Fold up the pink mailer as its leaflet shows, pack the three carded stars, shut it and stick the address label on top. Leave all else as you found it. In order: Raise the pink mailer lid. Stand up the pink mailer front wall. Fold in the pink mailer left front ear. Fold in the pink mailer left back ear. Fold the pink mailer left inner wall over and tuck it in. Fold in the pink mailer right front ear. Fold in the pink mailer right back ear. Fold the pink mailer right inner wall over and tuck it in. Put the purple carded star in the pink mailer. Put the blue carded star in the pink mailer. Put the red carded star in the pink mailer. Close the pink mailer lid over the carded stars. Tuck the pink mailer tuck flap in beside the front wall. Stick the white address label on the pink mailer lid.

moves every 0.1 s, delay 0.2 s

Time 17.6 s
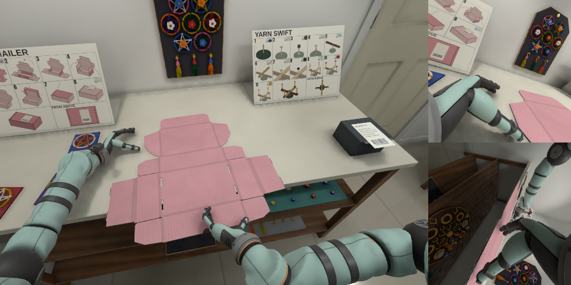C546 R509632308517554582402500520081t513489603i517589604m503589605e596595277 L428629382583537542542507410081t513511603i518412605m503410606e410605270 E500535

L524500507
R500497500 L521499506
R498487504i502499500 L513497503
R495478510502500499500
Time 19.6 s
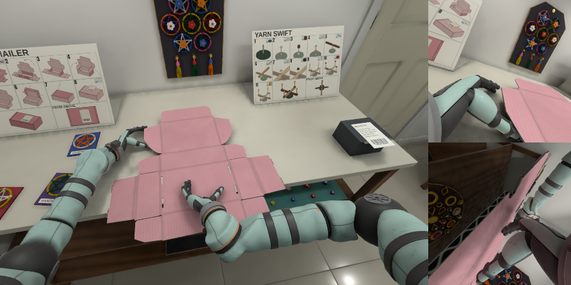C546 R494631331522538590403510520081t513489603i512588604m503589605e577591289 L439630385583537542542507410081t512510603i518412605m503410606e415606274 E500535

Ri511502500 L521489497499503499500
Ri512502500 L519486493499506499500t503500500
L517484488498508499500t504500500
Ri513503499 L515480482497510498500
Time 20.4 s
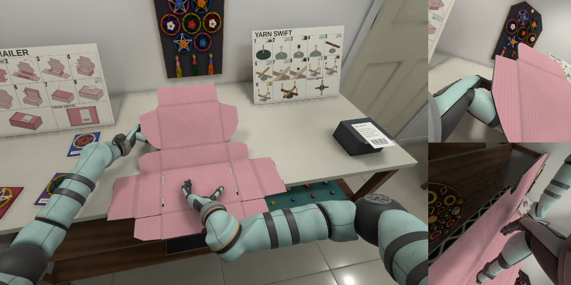C546 R494630331522537590403509520081t513489603i514587604m503589605e577591289 L454618376591535523524501403081t512507604i518412605m503410606e407605269 E500535

Ri513499500 L509489467494502499500
Ri513497501 L508496466493502500500t504507498
Ri513496502 L508502466492502501500
Ri513494502 L508508468491502502500t501507498
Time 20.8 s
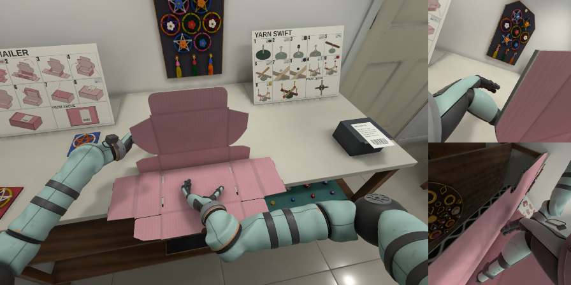C546 R494630332522537590403509520081t513489603i515588603m503589605e577591289 L457612362592535517521492403081t515509604i518412605m503410606e397604261 E500535

Ri513492502 L507512471491501503500t499506498
Ri513492502 L506514475492501503500t497506498
Ri513491502 L505513481494502502500t496505498
Ri513490502 L503508489497501501500t495503498
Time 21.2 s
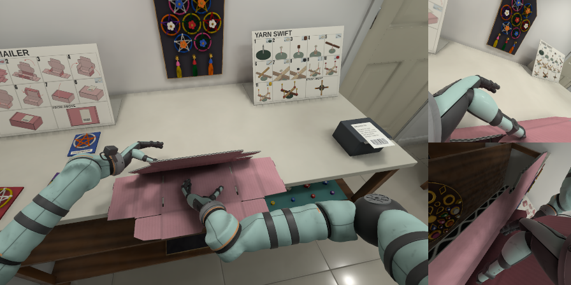C546 R493630332522537590402509520081t513489603i516586604m503589605e577591289 L460617349591540511520481404081t518512603i518412605m503410606e393604254 E500535

Ri513490502 L502502496
Ri513489502 Lt493502499
Ri512488502 L501499500500501501500
L501499500t492502499
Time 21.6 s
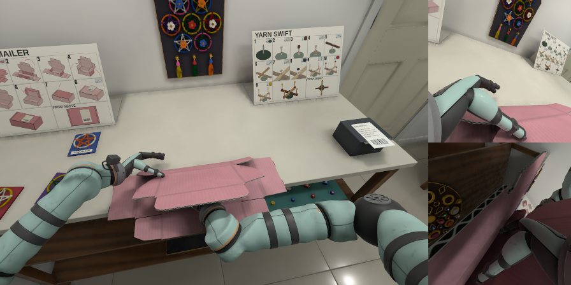C546 R493630332522537590402509520081t513489603i517585605m503589605e577591289 L461620345591541509520476405081t518512603i518412605m503410606e393605253 E500535

Ri512487502 Lt491502499
Lt490501499
hold
Lt490501499
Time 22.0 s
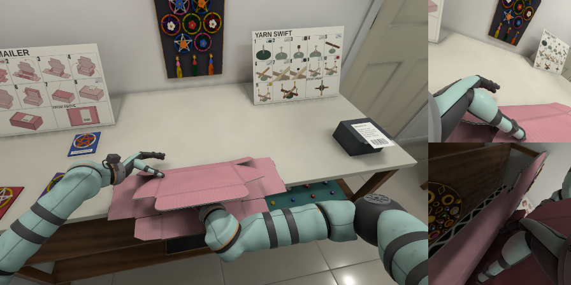C546 R493630332522537590402508520081t513489603i517585605m503589605e577591289 L461620345591542508519476405081t516512603i518412605m503410606e393604253 E500535

Lt490500499
Lt489500499
Ri512487502 L500498502502500500500
L497489516506500498500t490499499
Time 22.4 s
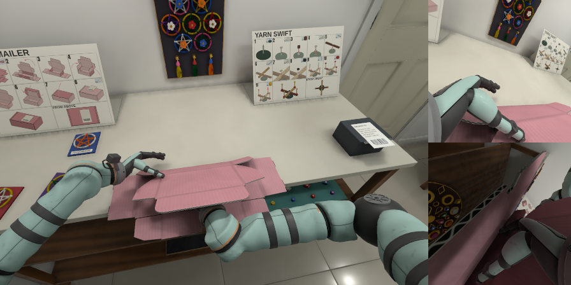C546 R493630332522537590402508520081t513489603i517585605m503589605e577591289 L461620345591542508519476405081t515512603i518412605m503410606e393604253 E500535

L493480532510499497500t491498499
L492481541512498497500
L489486542512498497500t497498500
Ri512488502 L479489531509499498500t499499500
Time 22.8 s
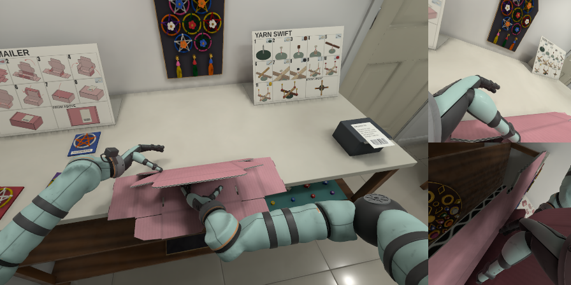C546 R493630332522537590402508520081t513489603i517584605m503589605e577591290 L459614354592538512519484403081t506511602i518412605m503410606e396603260 E500535

L468490516505499499500t502499501
L459489504t505500501
L459489496501499500500t506501501
L475492496t506501501
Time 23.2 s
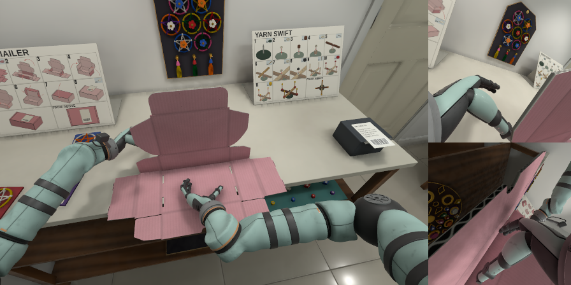C546 R493630332522537590402508520081t513489603i517585605m503589605e577591289 L448610365593533517520494402081t505510602i518412605m503410606e395600262 E500535

hold
Lt503500500
hold
hold
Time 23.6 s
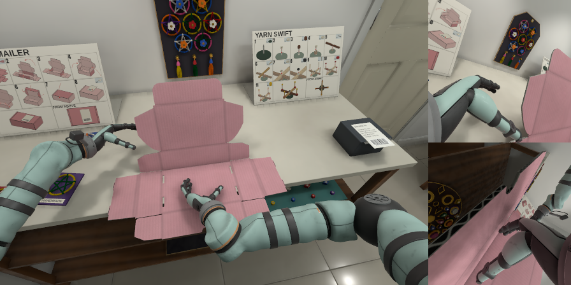C546 R493630332522537590402508520081t513489603i517584605m503589605e578591289 L439608364593533518521494402081t512510603i518412605m503410606e393599261 E500535

Ri513487502
L501498500
hold
L502498499
hold
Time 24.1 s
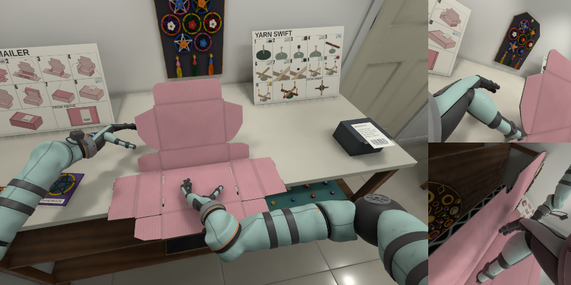C546 R493630332522537590402508520081t513489603i518584606m503589605e578591289 L439608364593533518521494402081t513510603i518412605m503410606e392599261 E500535

hold
Ri512488501
hold
hold
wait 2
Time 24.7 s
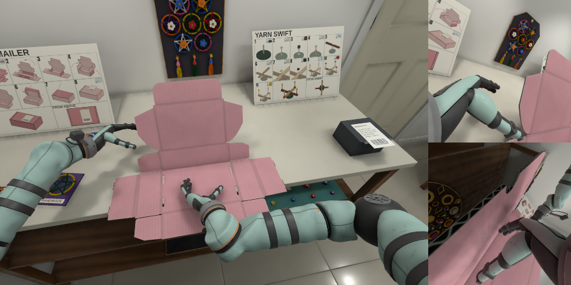C546 R493630332522537590402508520081t513489603i518584605m503589605e578591289 L439608364593533518521494402081t513510603i518412605m503410606e392599261 E500535

hold
hold
hold
hold
hold
hold
Ri511488502
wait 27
Le506506501
Le517516501
Ri511488502 Le526522502
Le531522504
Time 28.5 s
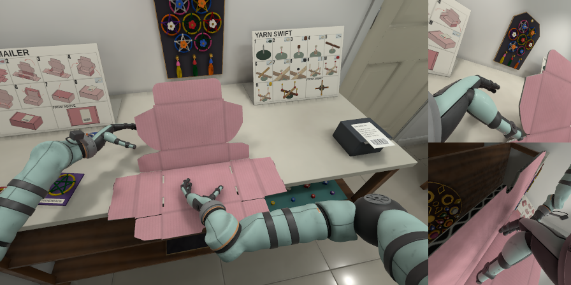C546 R493629332522537590402508520081t513489603i518584605m503589605e578591289 L439608364593533518521494402081t513510603i518412605m503410606e396602261 E500535

Le533519505
Le533516507
Le523509506
hold
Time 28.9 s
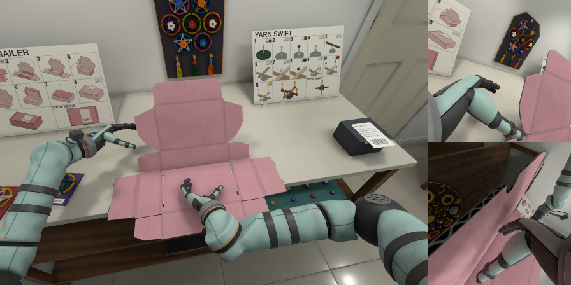C546 R493630332522537590402508520081t513489603i518585605m503589605e577591289 L439608364593533518521494402081t513510603i518412605m503410606e409611262 E500535

hold
Ri510488502 L501499500
hold
hold
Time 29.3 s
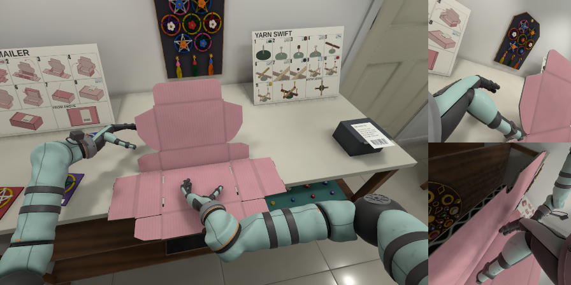C546 R493630332522537590402508520081t513489603i518584606m503589605e577591289 L439608364593533518521494402081t513510603i518412605m503410606e412612263 E500535

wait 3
R504506498497500496500 L501499499500500502500
R505498497495502496500 L500499492502503507500
R505489496493505496500 L499500484504506513500
R504489495490508496500 L498500480505507516500
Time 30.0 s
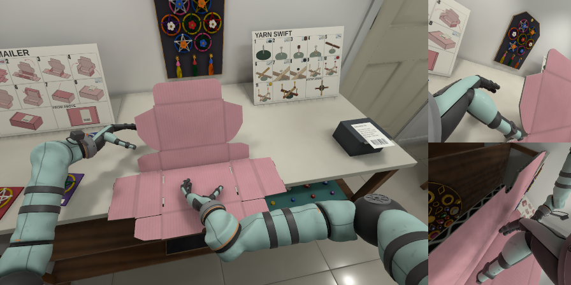C546 R493629332522538590403509521081t513489603i518584606m503589605e577591289 L439608363592536517520495402081t513510603i518412605m503410606e411612262 E500535

R502492495488511498500e487503501 L498500479505508516500
R500494494487513499500i498505499e484506500 L498500480505508516500
R500495494487513499500i493513498 L498501480505508516500
R501495495487513499500i492515497 L499501480505508516500
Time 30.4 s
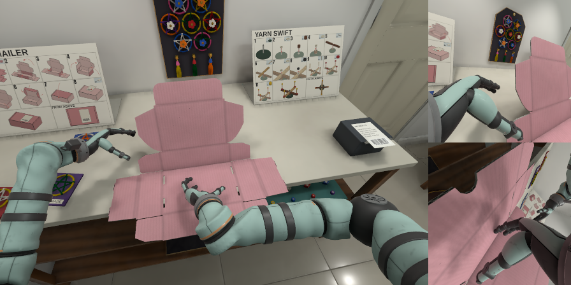C546 R495626329537553576407516534080t513489603i527574607m503589605e573593289 L437609353581558511508507401081t513510603i518412605m503410606e404611256 E500535

R501495496487513500500i493511498 L499501480505508516500
R501495496487513500500 L499501480504508516500
R500495496488513500500 L499501480504507516500e492499490
R500495497488513500500 L499502480505507516500e494500490
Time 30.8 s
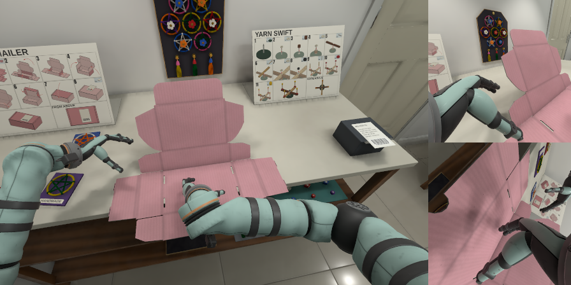C546 R495624327551566555416525547081t513489603i519588605m503589605e565597287 L435611345565576507493515401081t513510603i518412605m503410606e399610251 E500535

R500495497488513500500 L499502479505508516500e492498489
R501495497488513500500e481499499 L499502479504508516500e491497489
R501495498487513500500e485490507 L500501480504508516500
R500495499487513501500e489483513 L500501480505508516500
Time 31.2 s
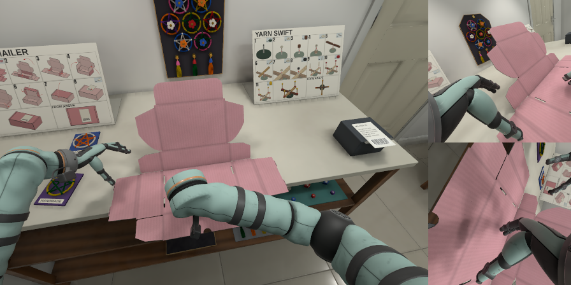C546 R495623325559574534425534556081t513489603i518589604m503589605e558600285 L434613337548587508480519404081t513510603i518412605m503410606e397610247 E500535

R500494499488513501500e492478516 L501502479505507516500
R501494499488513500500e494473517 L502502479504507516500
R501495499487513500500e496470518 L502502477505508514500
R501495499487513501500e497469517 L502505465507510507500
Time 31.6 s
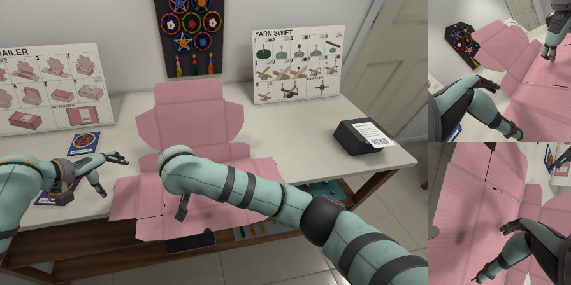C546 R495621324563578503438547563081t513489603i518589604m503589605e552590292 L433615327523597511463519409081t513510603i518412605m503410606e392609239 E500535

R501495500487513501500e497470515 L504507452509512500500
R501494500487513501500e495474511 L506507447510512496500
R502494501487513501500 L507508446510512495500
R502495501487513501500 L508509447510513495500e519499436
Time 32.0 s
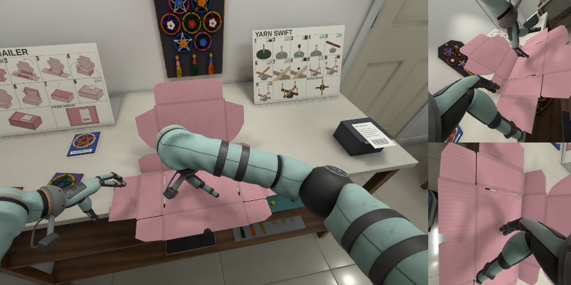C546 R495620323561576479450558564081t513489603i518589604m503589605e551580297 L434617311520596519449527418081t513510603i518412605m503410606e392610225 E500535

R502497501487513500500 L509511449510513495500e524496440
R502497503488513500500 L512517455510512495500e529496448
R502497503488512500500 L516525464509512495500e532498461
R502500502489511500500 L520535478507510494500e533505479
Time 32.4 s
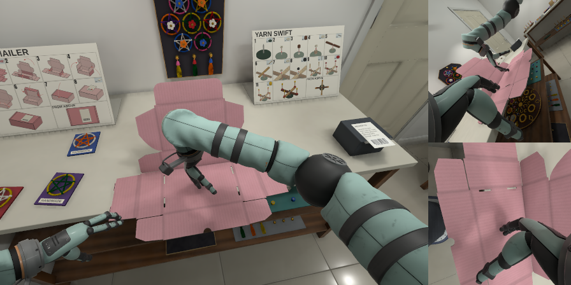C546 R495618324552568449464572559081t513489603i518589604m503589605e547573300 L439623287532590530437544437081t513510603i518412605m503410606e404610190 E500535

R502504501491509501500 L522543491505507494500e532512495
R502510500495505501500 L524546499504506494500e528515506
R502514499499502500500 L525545503503506495500e525515512
R501509499 L527542506503505495500e521515517
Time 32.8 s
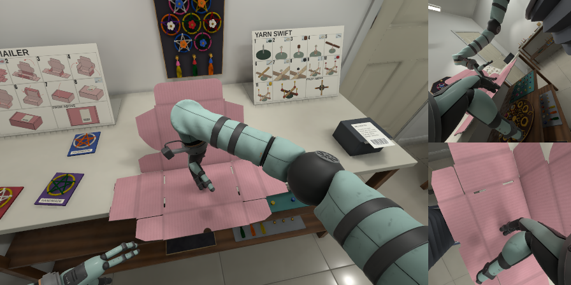C546 R495620325544561434471579554081t513489603i518589604m503589605e544572299 L447639282543584534434555448081t513510603i518412605m503410606e416613185 E500535

R502506497 L531536510503505496500e510514521
Ri500505498m500504499 L536521520502503498500e500512524
Ri500506498m500505499 L539507527e500511526
Ri501508498m501506499 L538495525e502509523
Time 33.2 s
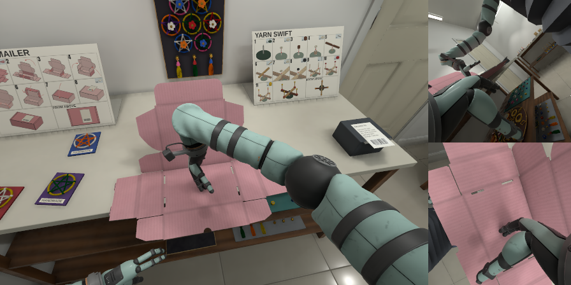C546 R495622325543562435470578555081t513489603i517584605m503586606e544574299 L462657288552578534435562457081t513510603i518412605m503410606e424620195 E500535

Ri501509497m501507499 L533485518e497505518
Ri501510496m501508499 L520474505499500502500e491500505
Ri501511496m501508499 L508466493499500502500
Rm500509499 L502463493499500502500
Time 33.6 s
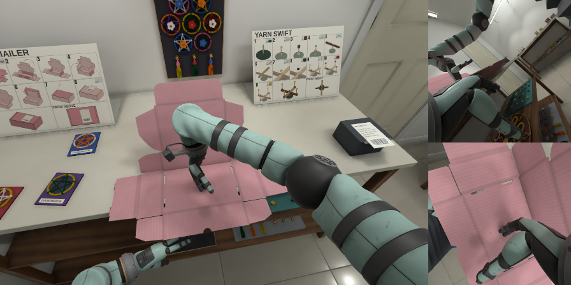C546 R495622325543563435470578555081t513489603i518584605m503586606e544574299 L475652295551579534434561456081t513510603i518412605m503410606e423623202 E500535

Ri501509497m501510499 L500461499498500503500
Ri500507498m501510498 L498461507497500505500e487501517
Ri500506498m501510498 L496463514496501506500e485503530
Ri500505498m500511498 L494467522494502509500m500497498e479502546
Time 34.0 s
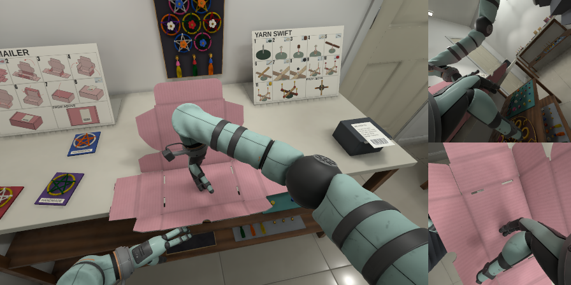C546 R495622325543563435471578555081t513489603i518585605m503587605e544574299 L475636295546583531430556454081t513510603i518412605m504413606e418622204 E500535

Ri500503499m501511498 L493472527492503511500m499496498e475498559
Ri500501500m501512498 L492478530491503513500e475492567
R503505497499500499500i500500501 L492484532491504515500m498495498e476486570
R505506495504500502500i500499501m501514498 L493491533491504516500m497495498e482481566
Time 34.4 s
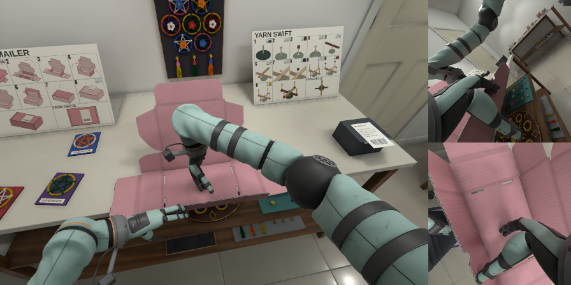C546 R495622325543562435471578555081t513489603i518585604m503586605e544574299 L473626303535591521422541453081t513510603i518412605m505413605e411622220 E500535

R506507492510500505500 L493497531492504515500m497494499
R507507491512500507500m500516497 L495498520495502509500
R506508491512500507500m500517497 L499499505499500504500m496496500
R506509491512500507500 L504499487503501505500m495497500
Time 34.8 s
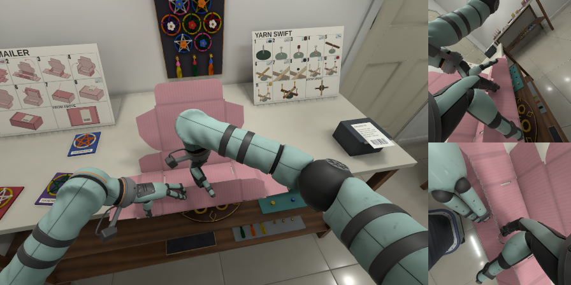C546 R496623324539573443466569565081t513489603i518583606m504586606e550576299 L469623315515598508413518455081t513510603i518412605m506410604e403614248 E500535

R505509492511500506500i500500499m500518496 L507501473505502508500m495498500
R504508494506500503500m500519496 L500506466507503507500m497500501e496507471
Ri500504499m500520496 L487511465508504504500m498502501e492507454
R502506498498500499500i500506500 L470512471509504502500m500503501e484499445
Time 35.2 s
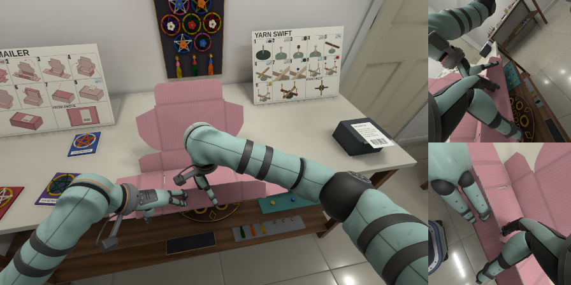C546 R496625322530587460459549577081t513489603i518583605m504587605e562583297 L469624306507599516410513458081t513510603i518412605m501406604e400614243 E500535

L457509479509504502500m502503500e478488444
Ri500503499m499520495 L451505487508503503500m503503500e476481453
L452501493506502503500e479479464
Rm500520495 L470500497e488487481
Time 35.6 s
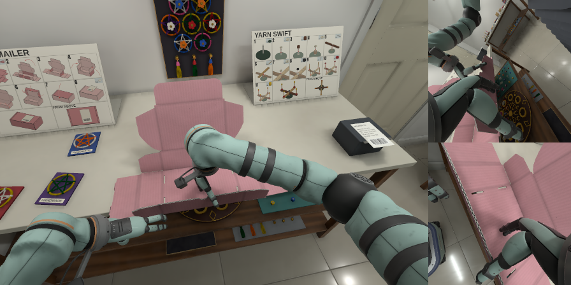C546 R497625322530587461459549577081t513489603i518587605m503588605e563584297 L452628297505596529407515465081t513510603i518412605m502410605e392610220 E500535

Rm500521495
hold
Rm500521494 L501499501
Rt500501500m500522494
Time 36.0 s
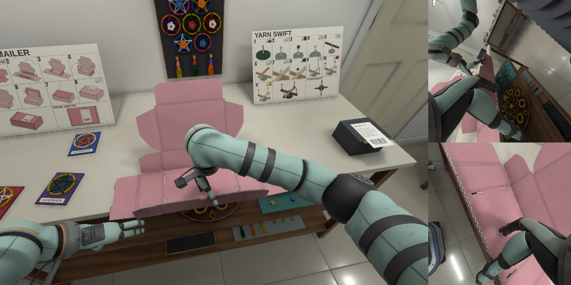C546 R497625322530587461459549577081t513489603i518586605m503588605e563584297 L444628296504595531407515466081t513510603i518412605m503410605e389607215 E500535

Rt500502501
Rm500523494
hold
Rm500523493
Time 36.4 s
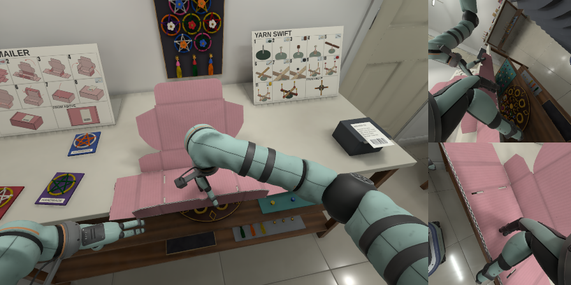C546 R497625322530587461460549577081t513489603i518586605m503588605e563583297 L444628296504595531407514466081t513510603i518412605m503410605e389607215 E500535

Rm500524493
hold
hold
hold
Rm500525492
Rt499501500
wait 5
Rm500526492
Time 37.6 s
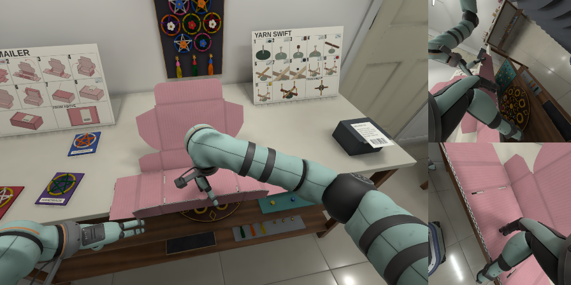C546 R497625322530587461460549577081t512490603i518586605m503588605e563583297 L444628296504595531407514466081t513510603i518412605m503410605e389607215 E500535

Rt500501499m500526491
hold
hold
Rt500501500
Rt500502501
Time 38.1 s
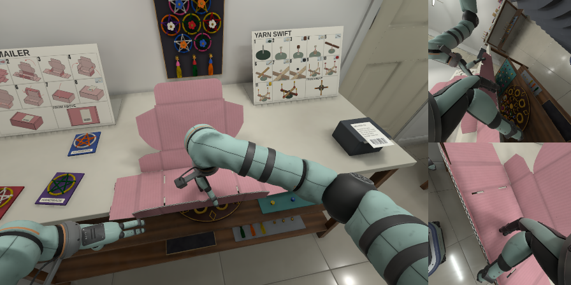C546 R497625322530587461460549577081t513491602i518586605m503588605e563583297 L444628296504595531407514466081t513510603i518412605m503410605e389607215 E500535

Rt501504501
Rm501526491
L499498507
L496496515500501500500
Rt500501500 L494496520
R501507501m500526491 L493497521
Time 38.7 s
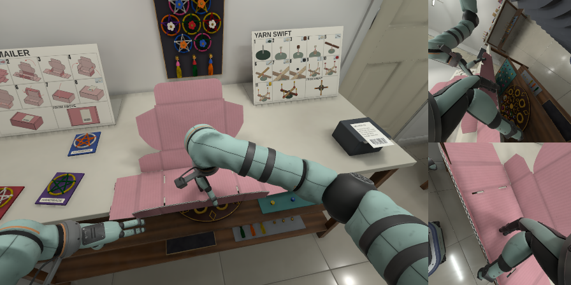C546 R497625322530587461460549577081t514493603i518587605m504589605e563583297 L444627298504595531407514467081t513510603i518412605m503410605e387606219 E500535

L495497521
L498496522499500500500e501501521
Rt499497500 L503496522497500499500
Rt499496500 L507497522495500498500
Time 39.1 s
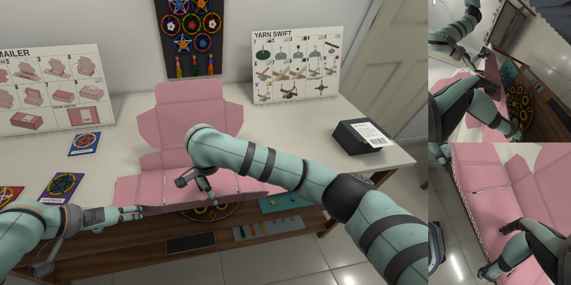C546 R497625322530587461460549577081t514494603i518587605m503589605e563583297 L441626307504595531407514467081t513510603i518412605m504411605e387606228 E500535

Rt499496500m500525491 L512497523492501499500
L519495524487501499500
L523495520484501501500m499499500
L524494513484501503500
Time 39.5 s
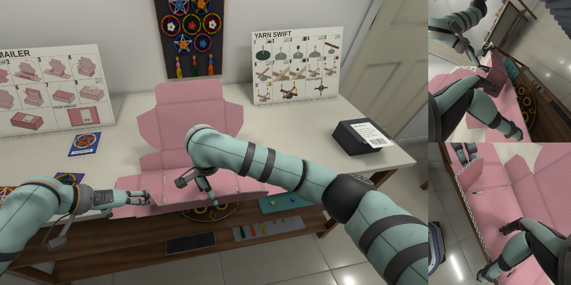C546 R497625322530587461460549578081t513490603i518587605m503589605e563584297 L446625317506598520406513467081t513510603i518412605m504411605e387603245 E500535

Rm500525492 L525495506485500504500
L526496501486500504500e512491534
L527498494490500503500e513497523
L526500488495500502500i500497499e510502511
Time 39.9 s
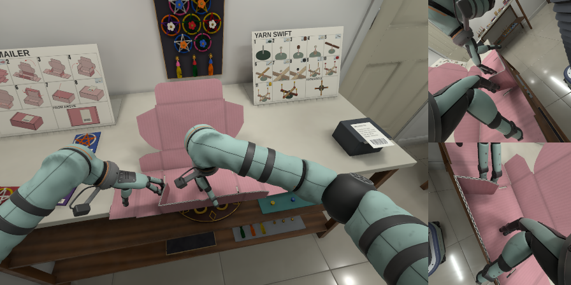C546 R497625322530587461460549577081t513489603i518588605m503589605e563584297 L456623320501600496406500466081t513510603i518413605m503410605e391597263 E500535

L509489495i500496499
Rt500501500m500525492 L486473509
L471468517
Rt500502500 L465474518i501499500
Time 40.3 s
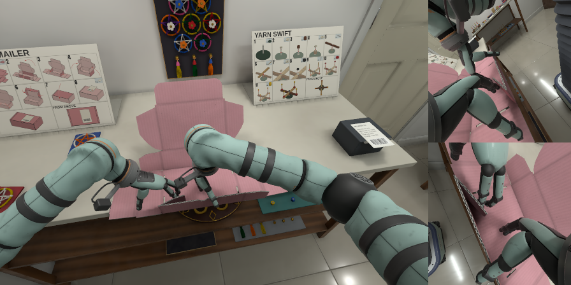C546 R497625322530587461460549577081t513489603i518588605m504589605e563583297 L462620318498599489406495466081t513510603i517411604m503410605e391593267 E500535

L460486519e489486498
Rt500502500m500524493 L456498522e493493497
Rt500503501 L456506526e498496501
Rt500503501 L458509530
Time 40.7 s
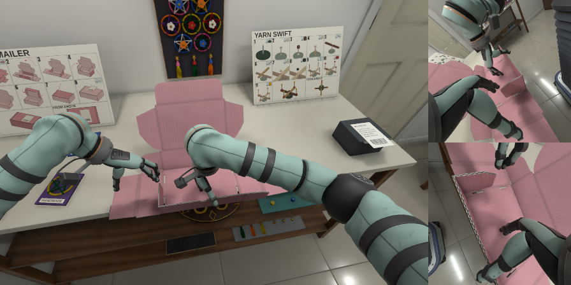C546 R497625322530587461460549577081t513491603i518588605m503589605e563584297 L446611326499599489406496467081t513510603i518410604m503410605e386586267 E500535

Rt500504501 L467513535503496500500i500501500
Rt500504501 L478519540507491499500
L488522541509489499500
L497521539509489499500
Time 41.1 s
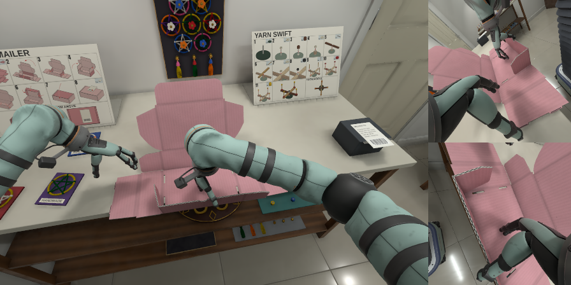C546 R497625322530587461460549577081t513492603i518588605m503589605e563583297 L429616340501600492407498463081t513510603i518411604m503410605e389587270 E500535

Rt500502500 L507516528506492499500
L517510514
L519504503
L516500496
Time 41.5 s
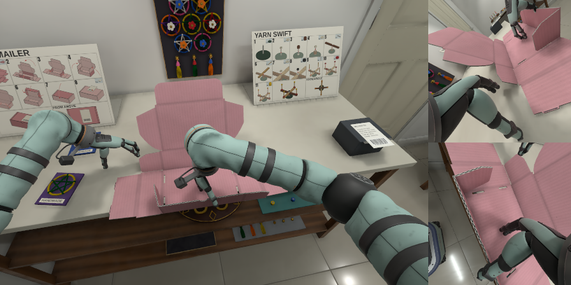C546 R497625322530587461460549577081t513493603i518588605m503589605e563583297 L429624354504600501413504451081t513510603i518411604m503410605e396592274 E500535

L508496489
L500493484
L499492481501500501500
L501492479502500501500
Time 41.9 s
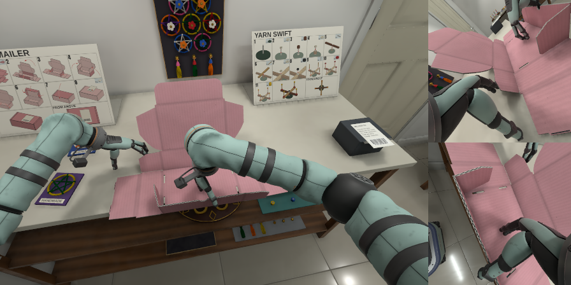C546 R497625322530587461459549577081t513494603i518588605m503589605e563583297 L434623351503600502413504451081t513510603i518411604m503410605e394593271 E500535

L506492479504500502500e491506482
L510494480506500503500
L517497480507500504500
L524499480508500505500i500499500
